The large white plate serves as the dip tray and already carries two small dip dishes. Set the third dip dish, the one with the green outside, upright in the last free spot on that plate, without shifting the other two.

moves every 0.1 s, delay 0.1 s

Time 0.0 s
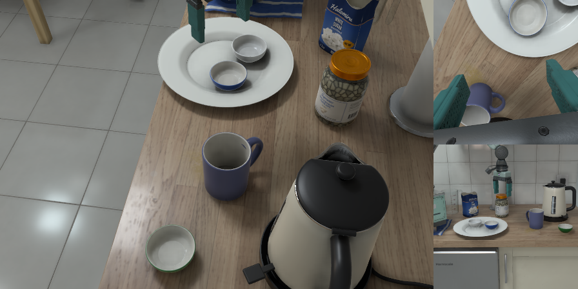C552 R501628413500600500579500561094e506514472

hold
R499502497500497501500
R496504491499493503500
R493507484498488506500
R491509478497485507500
R489512474497483507500
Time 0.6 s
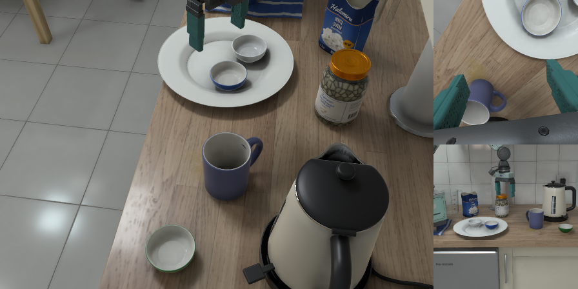C552 R499630408494600498570506571094e507516470

R489512472497483508460
R489512472497483508460
R489512472497483508460
R488513471497483508469
R489513471497483507500
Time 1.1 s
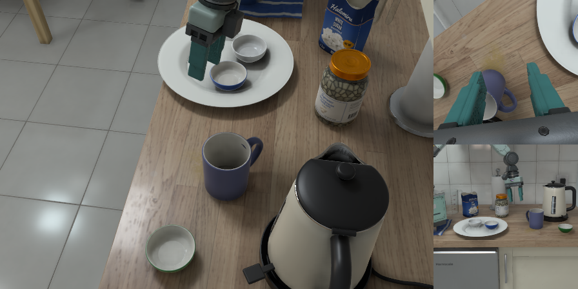C552 R492637392482598489542518589044e508524461

R489513471497483507500
R489512471496483508500
R489512471496483508500
R489512470497483508500
R489512471497484508500
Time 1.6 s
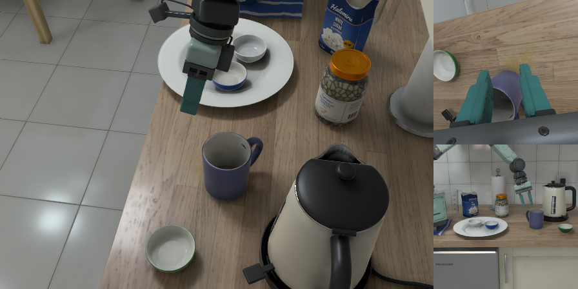C552 R486644376474594476509527596035e508534452

R490512471497484507500
R490512470497483507500
R490512470496483508500
R490513471496483508500
R490513471497483508500
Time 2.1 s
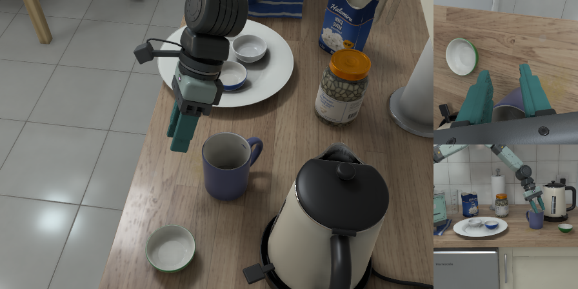C552 R481650360471588462475531592035e506546446

R490513471497483508500
R491514471497483507500
R491515472497483507500
R491516473496483508500
R492516475496483507500
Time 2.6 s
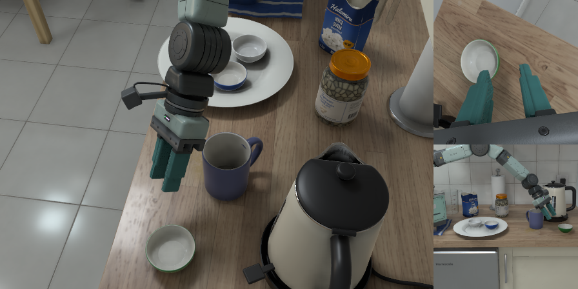C552 R475658345473582449443529577035e500561440

R494516478497484507500
R495514483498488506500
R497511488498491504500
R498507493498494502500
R500503497
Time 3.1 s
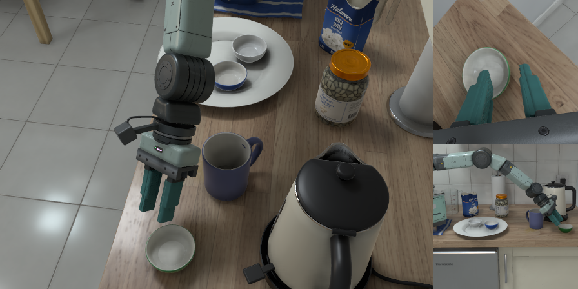C552 R472666335478576440424525560035e494575438

R500500499500500500500
hold
hold
R499504499
R498509495
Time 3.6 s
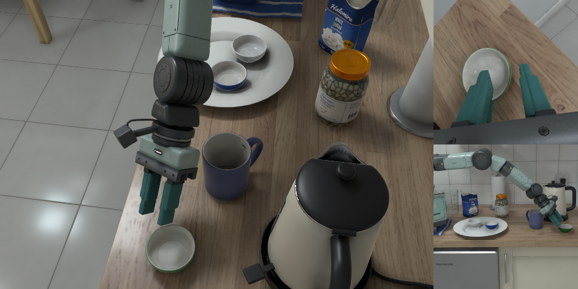C552 R473666335478576439423525559035e493577438

R497513492
R496516489
R496515489
R496511492
R497505495
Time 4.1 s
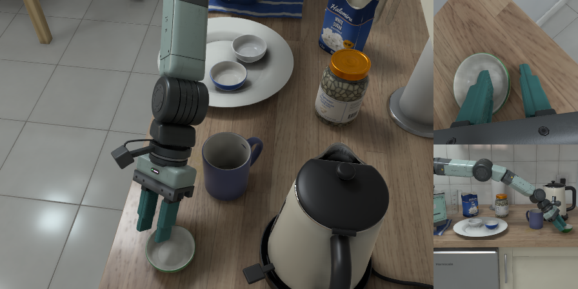C552 R471673330478576439423525559035e491591438

hold
R500501500
R501500500500500500466
hold
hold
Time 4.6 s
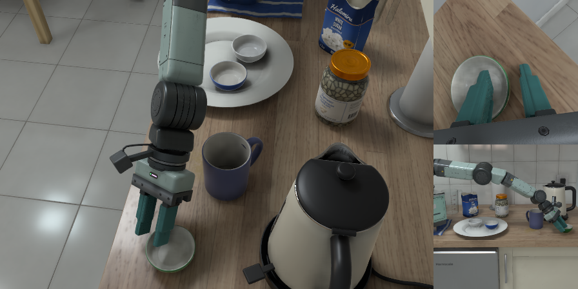C552 R470674329478576439423525559033e491595438

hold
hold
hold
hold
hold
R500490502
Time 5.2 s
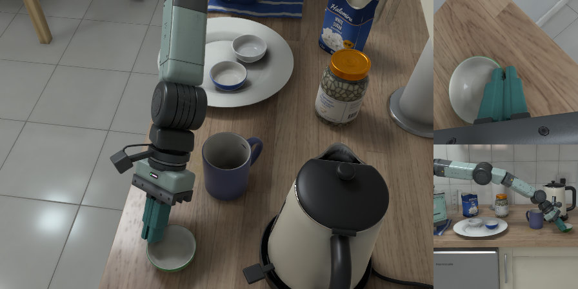C552 R470674329478576439423524559004e491595438

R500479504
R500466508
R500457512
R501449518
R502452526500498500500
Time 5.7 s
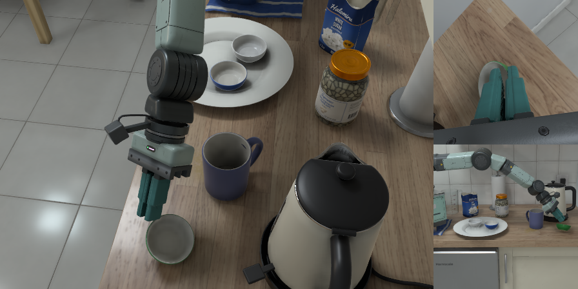C552 R471658333478576439423525559004e491576439

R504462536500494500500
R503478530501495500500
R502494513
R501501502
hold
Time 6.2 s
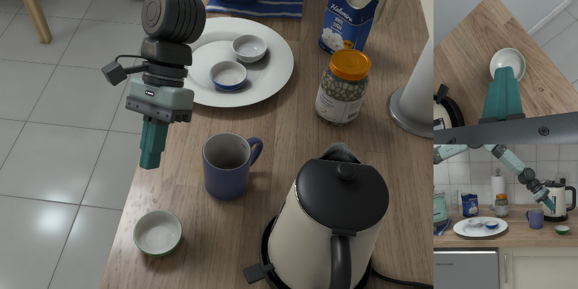C552 R472644345481576438420525554000e492550446

R500500500500501499535
R500503500501504497500
R501508500502508494500
R501514500502512491500
R502517499502514489500
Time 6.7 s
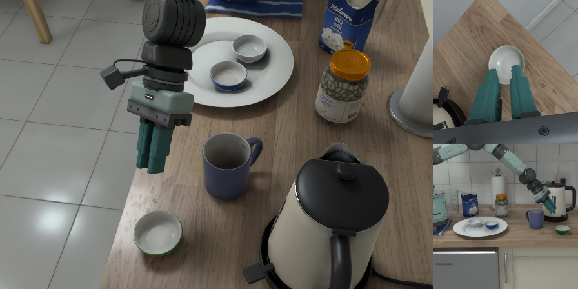C552 R472647345481578441426528561024e491552445

R502519499503514488500
R501518499503514489500
R501519499503514489500
R503519499502514488500
R502518499502514488500
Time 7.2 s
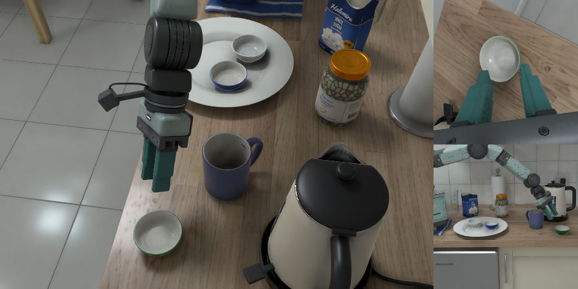C552 R473657345484585450453538580035e487562443

R502518498503514489500
R501518498503514489500
R501518497503514489500
R501518496502514489500
R502517496502514489500
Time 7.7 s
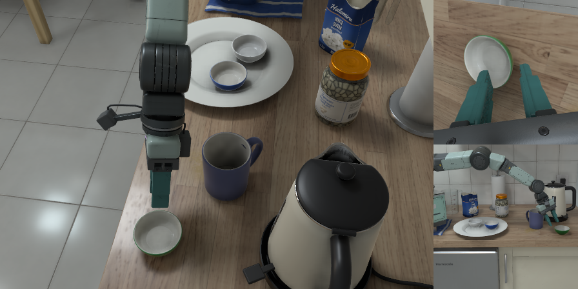C552 R473667344491590458485540590035e485575441

R501517495502513489500
R501515495502510491500
R501513495501506495500
R500509496
R499505498
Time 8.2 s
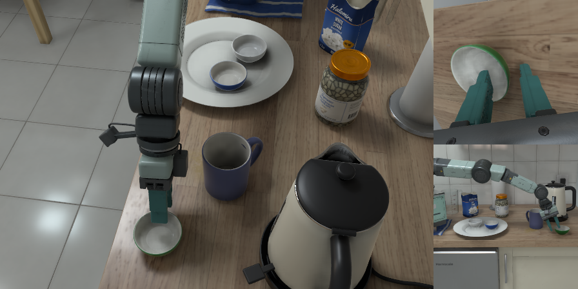C552 R474675341497592462508538592035e486592439

hold
hold
R500500500500500500465
hold
hold
hold
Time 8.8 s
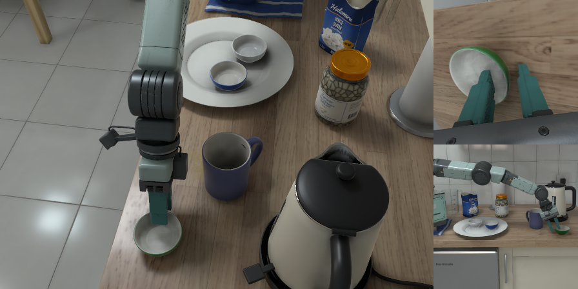C552 R474676341497592462507538592024e487594439

hold
hold
hold
hold
R500491502
R500481505
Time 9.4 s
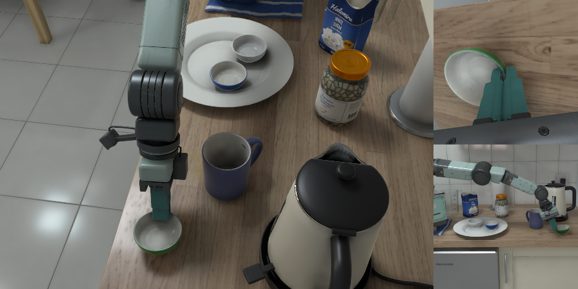C552 R474676341497592462507538592005e487594439

R500469510
R501461516501499500500
R501456524501496500500
R503461531501492500500
R504472541502490501500
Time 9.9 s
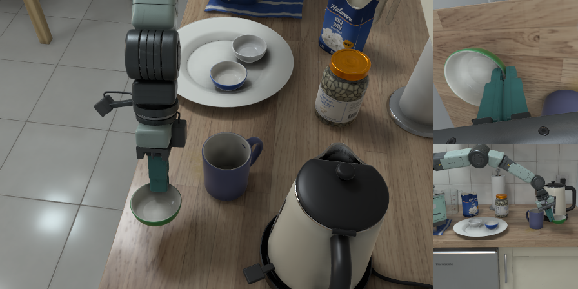C552 R474659348498593462505538592005e481568443

R504485549502489501500
R504495554502487500500
R505501554502485500500
R505503554502484501500
R505503554503484501500
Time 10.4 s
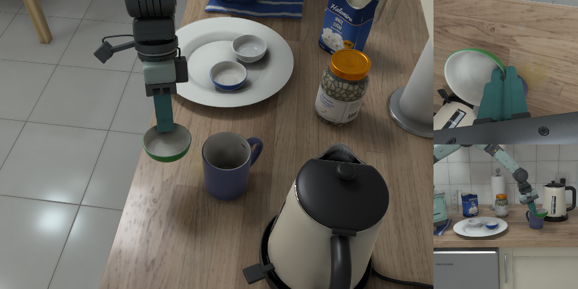C552 R476651374505593465484536592005e472543457

R504504556503483500500
R504504554503483500500
R504503555502483501500
R505503555502483501500
R504504555503483501500
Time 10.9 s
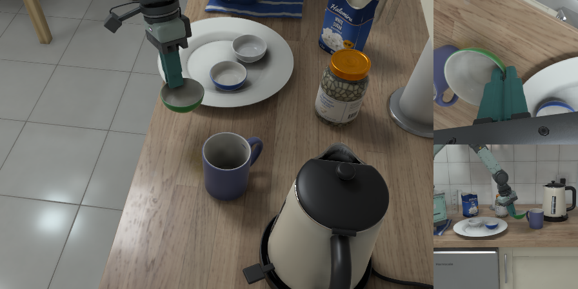C552 R478652404513595471455531584005e463533471

R504504554503484501500
R503503554502484500500
R503503554502485500500
R504505554502486501500
R503507553502487501500
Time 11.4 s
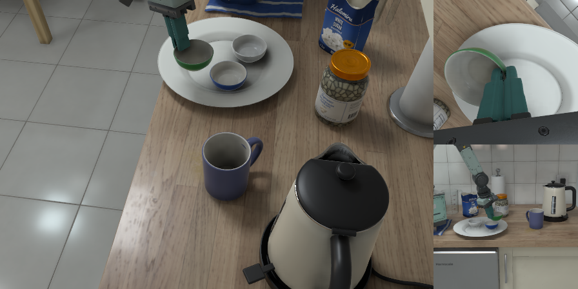C552 R481654434519596480431528567005e457527484

R503511549502488500500
R503516542502490500500
R502517528501493500500
R501514516
R500508506500499501500
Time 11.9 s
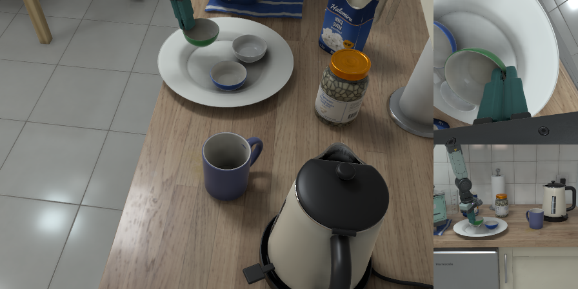C552 R482661458521597486419525553005e458526484

R500503502
hold
hold
R500508500
R500517500
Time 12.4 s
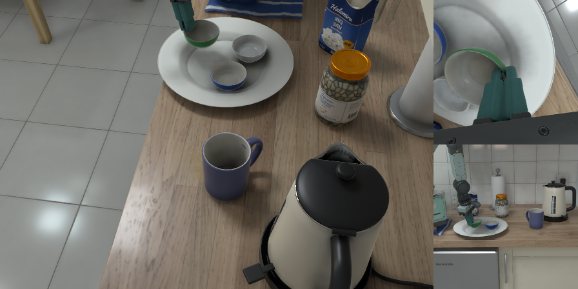C552 R482663459520597486418525552005e461526480

R500520499
R500519499
R500515500
R500511500
R500505500
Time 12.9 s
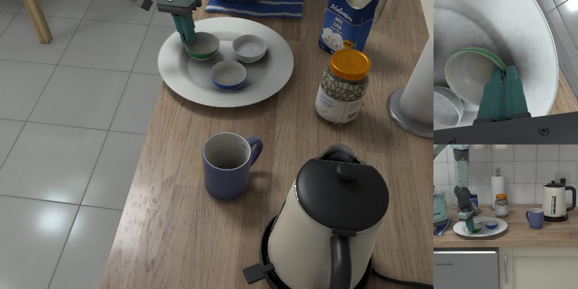C552 R482673459521597486418525552005e463534469

hold
hold
R500501500501500500514
hold
R500501500500500500500
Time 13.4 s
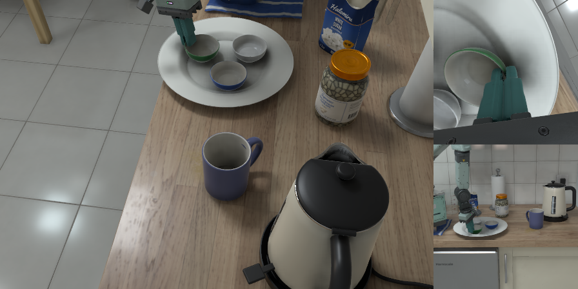C552 R482674459521597487418524552005e463536468

hold
R500500500
hold
R500498500
R498489501
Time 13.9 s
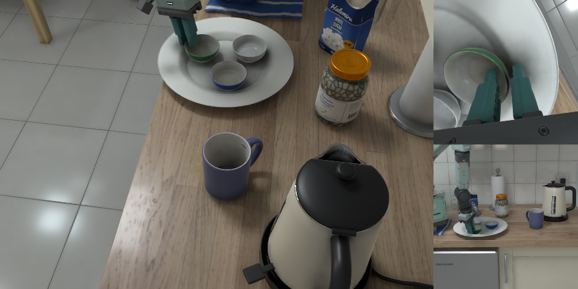C552 R482674459521597487418524552019e463536468

R497477502
R497464503500500499500
R496455502500500499540
R496461501500500500540e482477559
R498471501500500501540e493485539
